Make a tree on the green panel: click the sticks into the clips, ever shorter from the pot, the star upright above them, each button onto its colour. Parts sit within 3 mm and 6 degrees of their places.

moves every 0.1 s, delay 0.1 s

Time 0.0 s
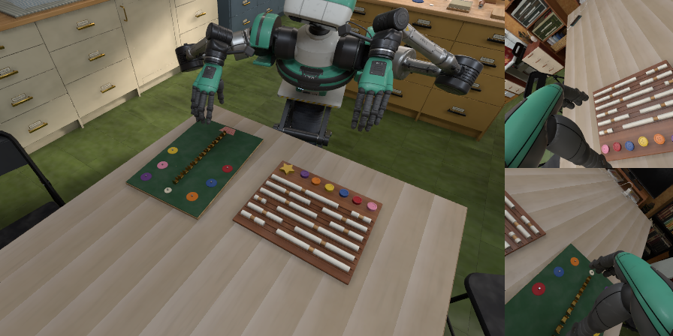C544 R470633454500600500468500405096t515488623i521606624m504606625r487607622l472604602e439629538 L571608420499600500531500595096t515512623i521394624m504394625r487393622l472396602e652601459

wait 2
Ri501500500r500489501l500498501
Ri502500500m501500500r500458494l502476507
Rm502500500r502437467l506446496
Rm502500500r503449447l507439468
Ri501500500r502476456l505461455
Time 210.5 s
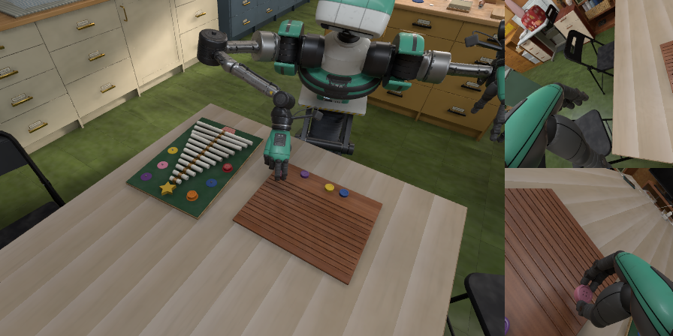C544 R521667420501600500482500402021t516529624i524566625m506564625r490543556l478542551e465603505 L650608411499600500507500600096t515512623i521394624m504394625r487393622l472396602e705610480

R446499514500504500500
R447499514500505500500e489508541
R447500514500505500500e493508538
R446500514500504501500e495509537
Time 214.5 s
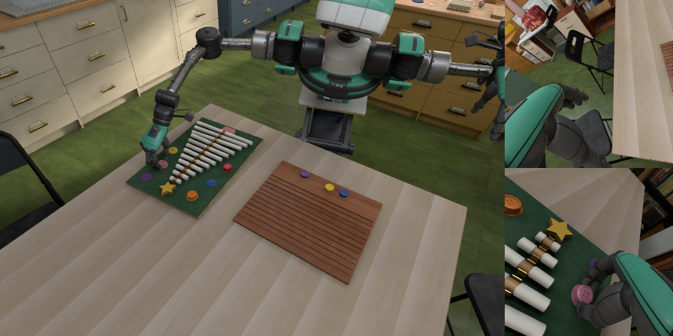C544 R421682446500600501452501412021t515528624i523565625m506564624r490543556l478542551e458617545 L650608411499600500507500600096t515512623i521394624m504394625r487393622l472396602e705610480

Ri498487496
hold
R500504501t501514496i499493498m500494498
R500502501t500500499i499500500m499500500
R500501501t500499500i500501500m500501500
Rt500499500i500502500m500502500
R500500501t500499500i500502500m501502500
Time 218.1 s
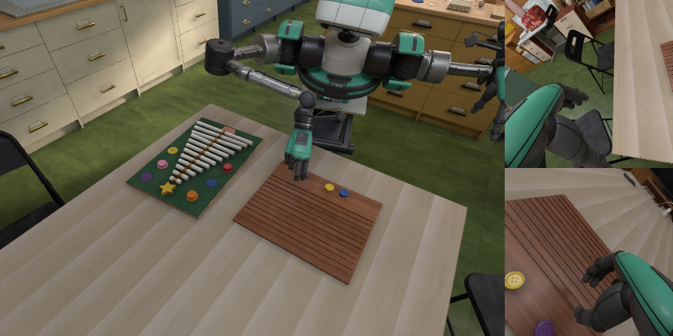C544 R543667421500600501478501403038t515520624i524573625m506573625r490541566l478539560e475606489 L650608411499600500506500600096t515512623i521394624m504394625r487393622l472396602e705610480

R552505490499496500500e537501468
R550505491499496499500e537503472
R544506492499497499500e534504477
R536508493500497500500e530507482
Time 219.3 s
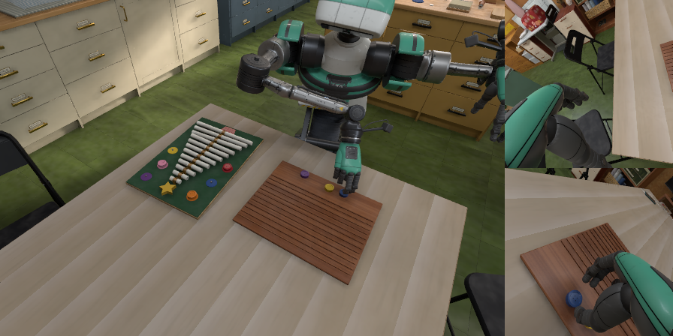C544 R577674414500600500486500401038t515520624i524573625m506573625r490541566l478539560e501608469 L650608411499600500507500600096t515512623i521394624m504394625r487393622l472396602e705610480

R499517499
R499519499t500499500i500501500
R500517499
R500513500
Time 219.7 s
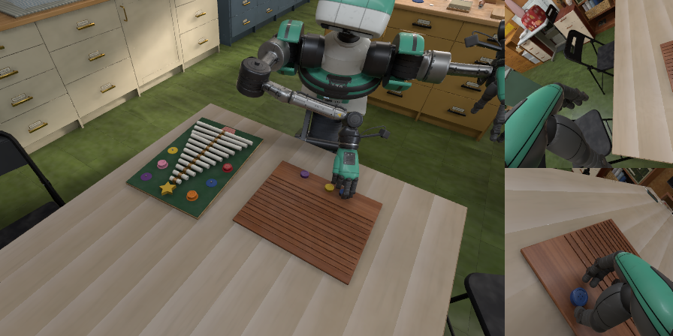C544 R577680414500600500486500401039t515520624i524574626m506573625r490541566l478539560e502611468 L650608411499600500507500600096t515512623i521394624m504394625r487393622l472396602e705610480

R500510501
R500505501
Rm500501500
hold
hold
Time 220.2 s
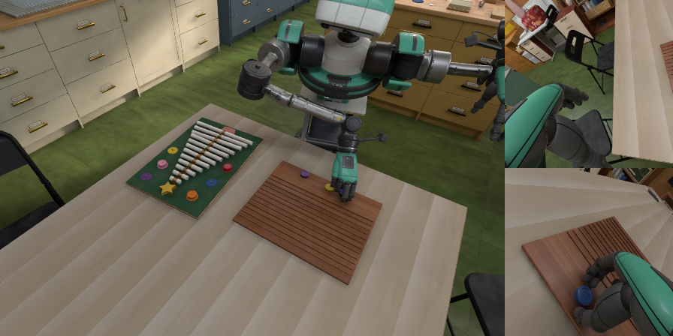C544 R577683414500600500486500401039t515520624i524574625m506573625r490541566l478539560e502614468 L650608411499600500507500600096t515512623i521394624m504394625r487393622l472396602e705610480

R500500500t500504500i500496500m500496500
R500499500
Rt500504500i500495500
R500499501t500504500i500496500m500496500
Ri500495500m500496500
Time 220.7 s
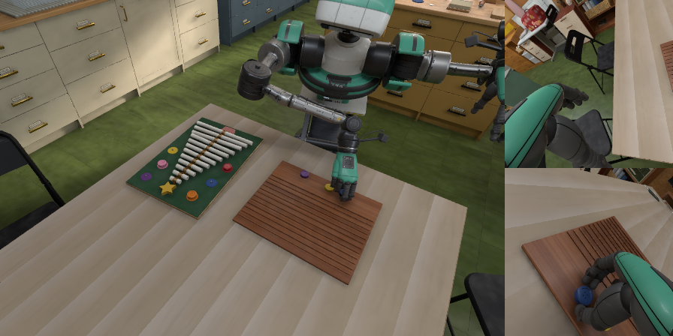C544 R577683414500600500486500401031t515524624i524570625m506570625r490541566l478539560e502614468 L650608411499600500507500600096t515512623i521394624m504394625r487393622l472396602e705610480

Rt500503500i500495500m500496500
R500499500t500503500i500495500m500496500
Rt500499500i500499500m500495500
R500496500t500506499i500498499m500498499
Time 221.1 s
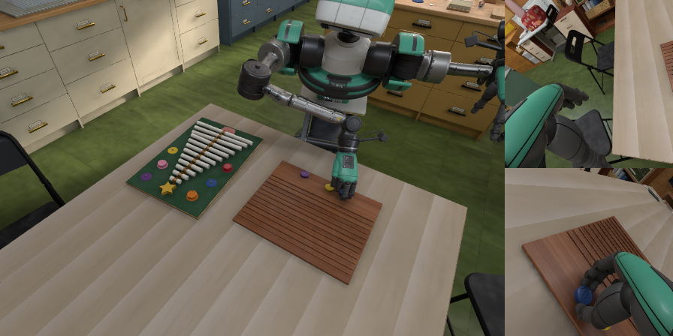C544 R577683414500600500486500401026t515525624i524565626m506566625r490541566l478539560e502614468 L650608411499600500507500600096t515512623i521394624m504394625r487393622l472396602e705610480

R500493500t501517495i499493497m500494497r500500497l500501498e501493500
R500489500t503528491i498488496m499491495l501500497
R499485501t503528490i498487496m499488495r500500497l501501497
R492481502i498486496r500500497l501501498
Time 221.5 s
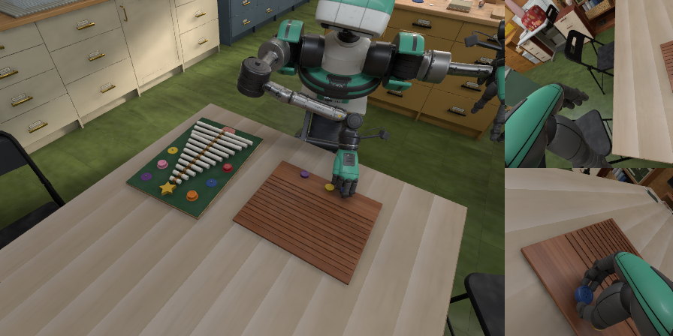C544 R577679414500600500486500401022t515528624i524565625m506565625r490541563l479539557e502611468 L650608411499600500507500600096t515512623i521394624m504394625r487393622l472396602e705609480

R483480502500502501500t503525491l501500498
R469482504501504501500m500488495r500500497l500500498
R458484505500504500500r500500497l500500498e467489520
R449487506500504500500e460492527
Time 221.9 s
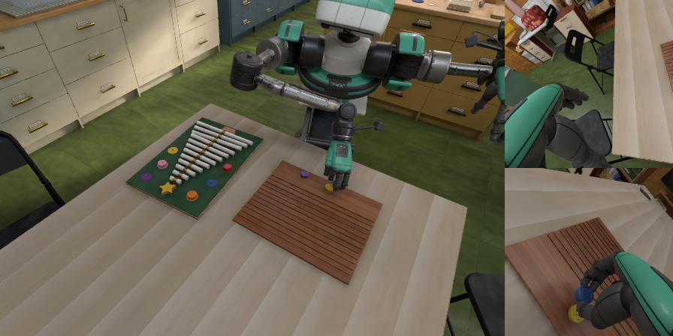C544 R567672415500600500483500401021t515528624i524565625m506565625r490540560l479540555e496608472 L650608411499600500507500600096t515512623i521394624m504394625r487393622l472396602e705610480

R445490507500504500500r500501497l500501498e461495531
R444492507500505500500e463496534
R445494507501505500500e465499536
R444496507501505500500r499501499l500501498e469502537
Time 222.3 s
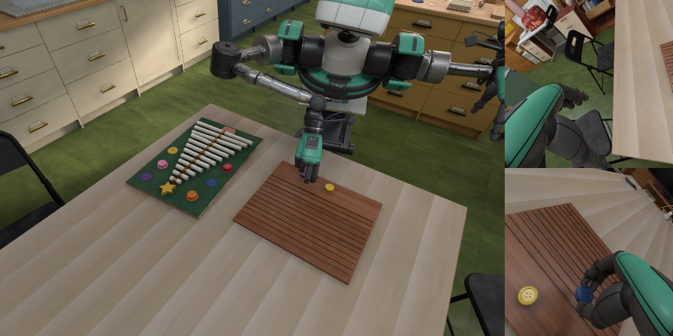C544 R544668418500600500476500403021t515528624i524565625m506565625r491541557l479541552e479605484 L650608411499600500507500600096t515512623i521394624m504394625r487393622l472396602e705610480

R444497506500504500500e472502539
R444498507500504501500e475502540
R444498507500504501500
R444499507500505500500
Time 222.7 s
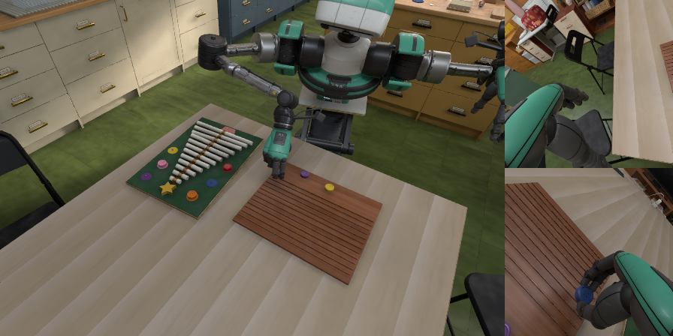C544 R520667421500600500470500404021t515528624i524565625m506565625r490542556l478542551e467606501 L650608411499600500507500600096t515512623i521394624m504394625r487393622l472396602e705610480

R444500507500505500500
R444501506500505500500
R444502506500505500500
R444503507500505501500e493504532
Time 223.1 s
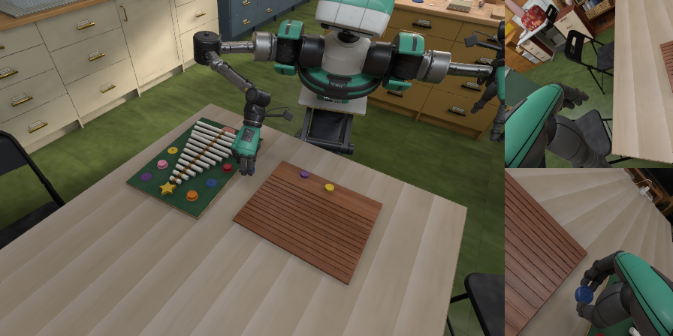C544 R496667424500600500464500407021t515528624i524565625m506565625r490542556l478542551e460610518 L650608411499600500507500600096t515512623i521394624m504394625r487393622l472396602e705610480

R444504507500505501500e495503529
R446505506500504500500
R449507506500504500500
R457509505500505500500
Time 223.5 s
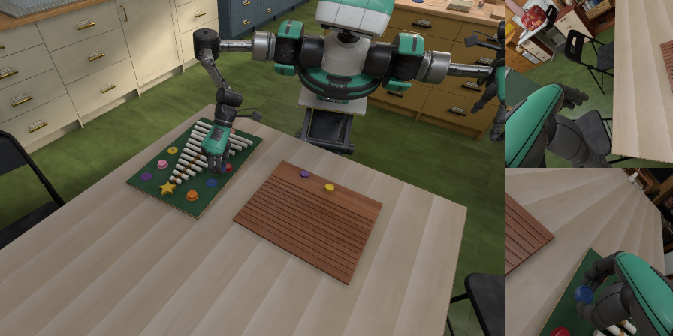C544 R473669427500600500458500409021t515528624i524565625m506565625r490542556l478542551e458612530 L650608411499600500507500600096t515512623i521394624m504394625r487393622l472396602e705610480

R467509504500504501500
R480509502500503501500
R490508501
R496505501499502500500
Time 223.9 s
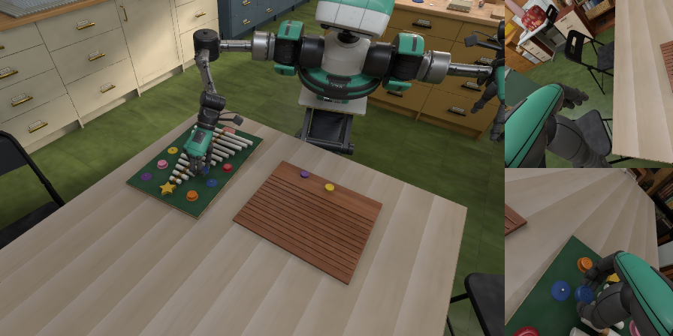C544 R461673429500600501453500412021t515528624i524565625m506565625r490542556l478542551e457614534 L650608411499600500507500600096t515512623i521394624m504394625r487393622l472396602e705610480

hold
R500500500500500500500
R500499500
hold
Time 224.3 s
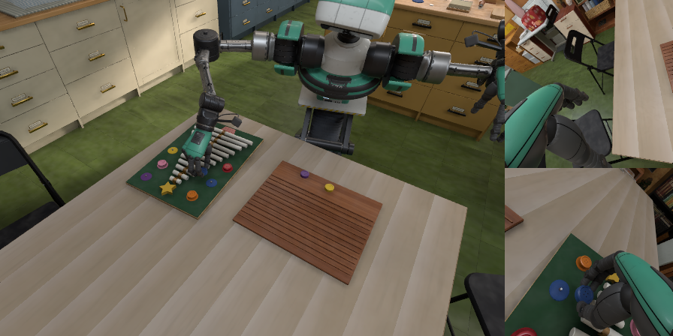C544 R460674429500600500452500412021t515528624i524565625m506565625r490542556l478542551e457614534 L650608411499600500507500600096t515512623i521394624m504394625r487393622l472396602e705610480

hold
hold
R507500496
R514501493
R518502491501500500500
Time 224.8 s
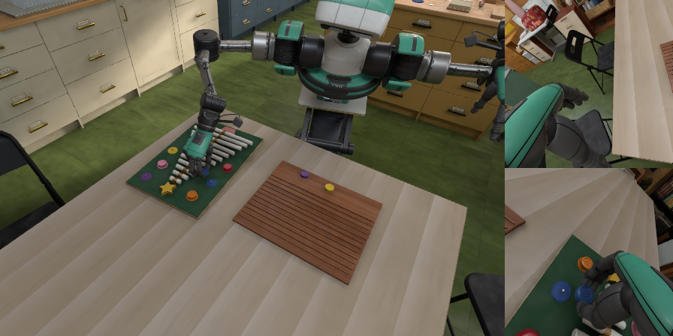C544 R462674428500600500452500412021t515528624i524565625m506565625r490542556l478542551e457614533 L650608411499600500507500600096t515512623i521394624m504394625r487393622l472396602e705610480

R516503492i497485495r500501499
R510509494
R503516498
R499515500e500499498
